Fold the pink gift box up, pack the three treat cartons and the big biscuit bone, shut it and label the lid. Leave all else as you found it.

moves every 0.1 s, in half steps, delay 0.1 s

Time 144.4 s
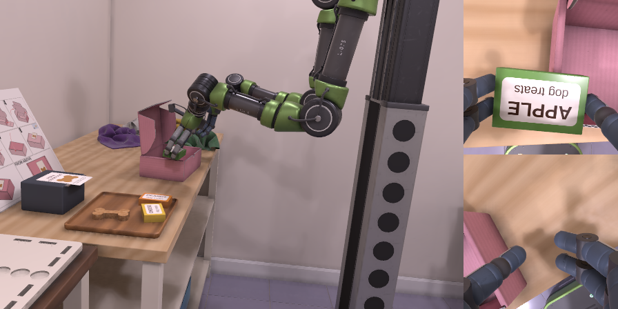C513 R472572671459591498557527578026t500478646i512521647m488521647e580532643 L461573591458590507518500598074t500545645i512454646m488454646e561531538

L502524647501500493500
L478546614499502489500
L456566582498502485500
L439576550498502482500
L434576529498500482500
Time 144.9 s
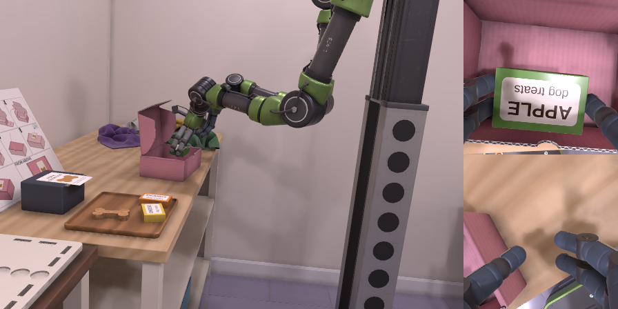C513 R472572671459591498557527578026t500478646i512521647m488521647e580532643 L460580618463593507518500598074t500545645i512454646m488454646e549528549

L444568511498500485500
L461558505499500489500t500490500i500509500m500508500
L480540498t500496500i500503500m500503500
Lt500501500i500499500m500499500
Lt500502500i500498500m500498500
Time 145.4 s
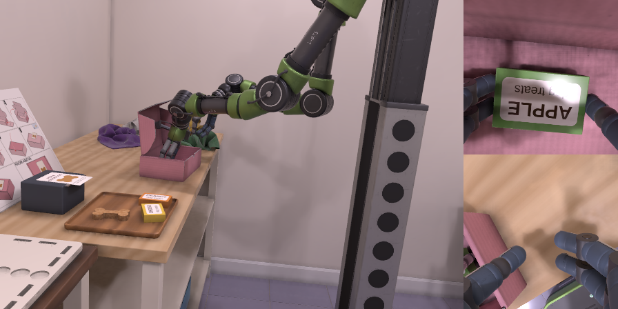C513 R472573671459591498557527578026t500478646i512521647m488521647e580532643 L450593623472596505518500598075t500546645i512454647m488454646e533520557

Lt500503500i500497500m500497500
Lt500504500i500496500m500496500
hold
Li500499500m500499500
L501494499t500502500i500499500m500499500
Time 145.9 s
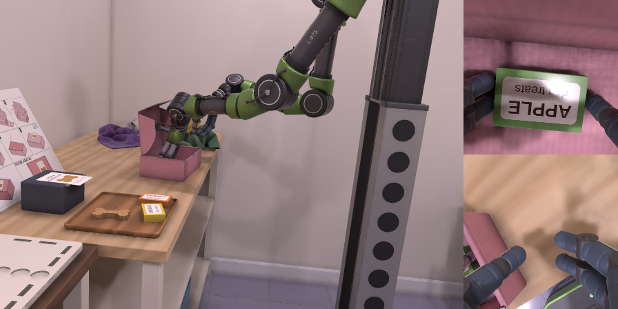C513 R472572671459591498557527578026t500478646i512521647m488521647e580532643 L449594623473596506518499598085t500551645i512449647m488449646e533519558

L511476497500500503500
L524452494502500507500
L549430490502500513500
L570416482502500515500i500499500
L577408462504500520500
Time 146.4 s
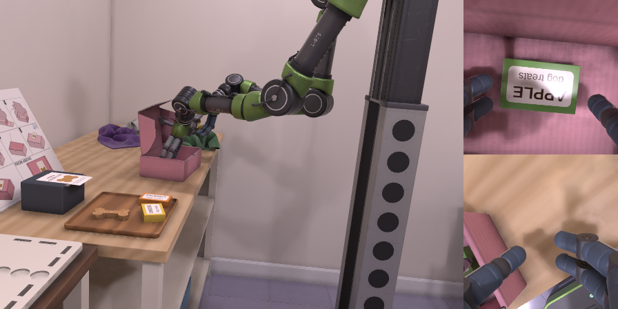C513 R472572671459591498557527578026t500478646i512521647m488521647e580532643 L453587622469595507518499598086t500552645i512449647m488449646e538522555

L569406435504500520500
L545428396504500517500
L518454360
L500480333
L491492322499498501500
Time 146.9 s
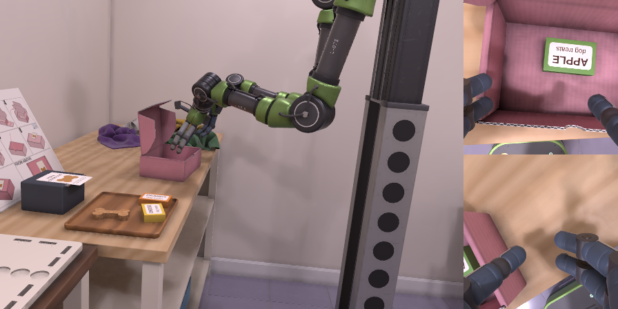C513 R472572671459591498557527578026t500478646i512521647m488521647e580532643 L463573605459591509519499598087t500552645i512448647m488449646e557530542

L490500319500496500500
L490504319499492499500t500501500i500499500m500499500
L493510319500482497500
L493514319498474496500
L496518319498468493500t500501500m500499500
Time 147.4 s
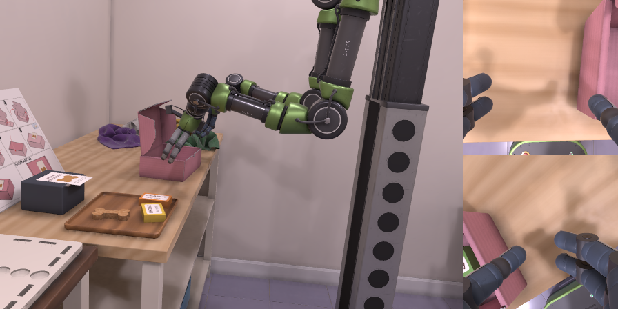C513 R472572671459591498557527578026t500478646i512521647m488521647e580532643 L460573570459591507513498599088t500553645i512448647m488448646e565532534

L496518319498464493500t500501500i500499500
L498520320498462493500m500499500
L498520320498462493500
L498520326498462493500
L495518335498464493500t500501500i500499500m500499500
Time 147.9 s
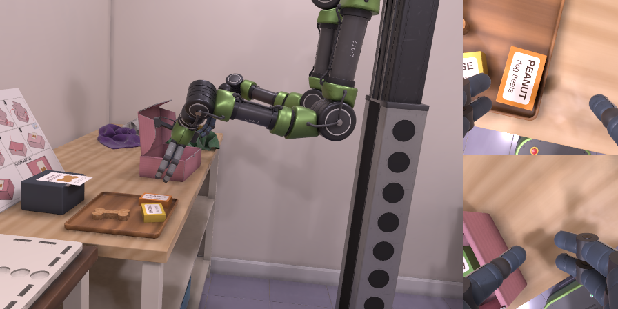C513 R472572671459591498557527578026t500478646i512521647m488521647e580532643 L459577535462593498490498599089t500554645i512447647m488447646e567532532

L498516358498470493500
L500512387498476496500
L500508428498484496500
L502504462
hold
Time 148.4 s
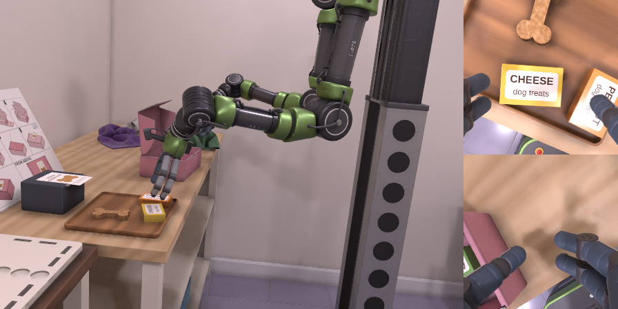C513 R472572671459591498557527578026t500478646i512521647m488521647e580532643 L458580511467594492473499596091t500554645i512447647m488447647e563532529

hold
hold
hold
L496516499502500491500
L490534496506500481500
L487552496507500474500
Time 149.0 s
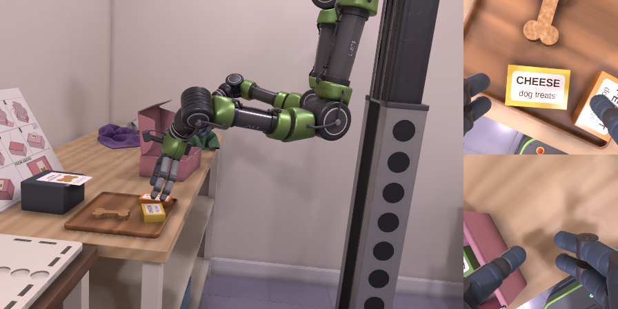C513 R472572671459591498557527578026t500478646i512521647m488521647e580532643 L458581510469595491472500596091t500554645i512447647m488447647e562532528

L487560496508500473500
L493560496
L497554497t500499500m500501500
L503536497501500496500t500495500i500503500m500503500
L504518496t500498500i500502500m500502500
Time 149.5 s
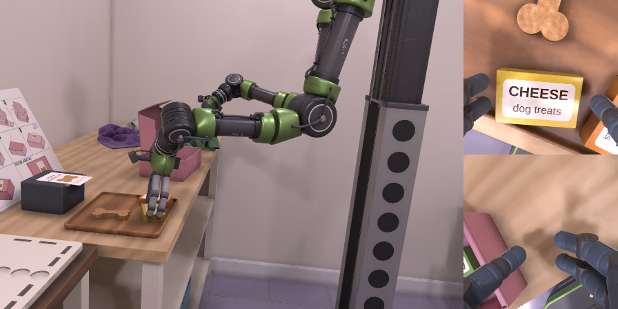C513 R472572671459591498557527578026t500478646i512521647m488521647e580532643 L456593509483598495471499596090t500554645i512447647m488447647e552530525

L503506497t500495500i500503500m500504500
Lt500501500i500501500m500500501
Lm500499500
Lt500495500i500504500m500504500
Li500505500m500504500
Li500505500m500505500
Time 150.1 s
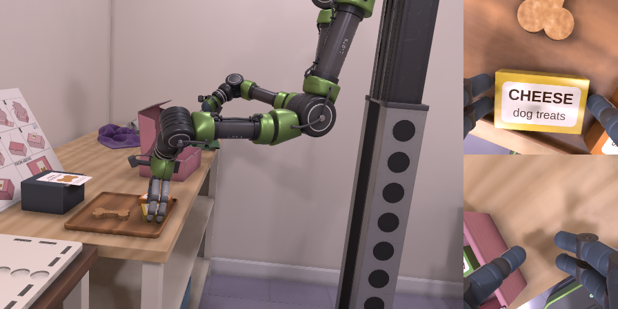C513 R472572671459591498557527578026t500478646i512521647m488521647e580532643 L456594509483598495472500596084t500551645i512450647m488450647e551529524

Lt500499500i500505500m500505500
Lt500497500i500502500m500502500
Lt500491500i500505500m500505500
Lt500485499i500509500m500508500
Lt500484499i500510500m500510500
L503496500t500485499i500512500m500512500
L503482500500500503500
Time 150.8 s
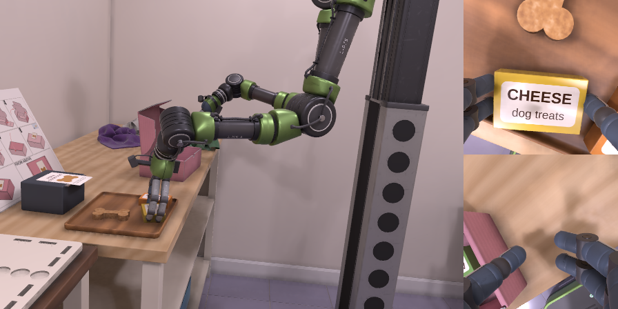C513 R472572671459591498557527578026t500478646i512521647m488521647e580532643 L456594509483598495472500596075t500545645i512453647m488453647e551529524

L503466500499500504500m500512499
L503452500i500512499
L503450500499500504500
L503462500499500504500
L503478500
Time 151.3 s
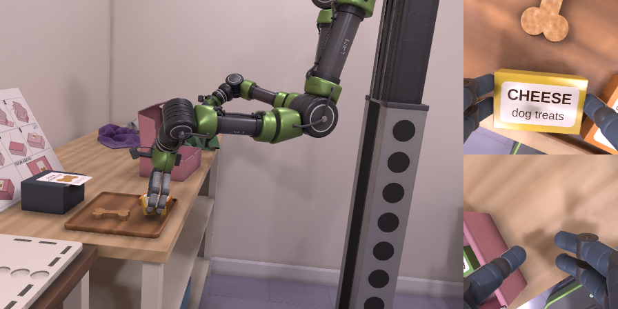C513 R472572671459591498557527578026t500478646i512521647m488521647e580532643 L456588509481598495472499596074t500545645i512454647m488454647e553530525

hold
hold
hold
L503494527500506503500
L504488555499512504500
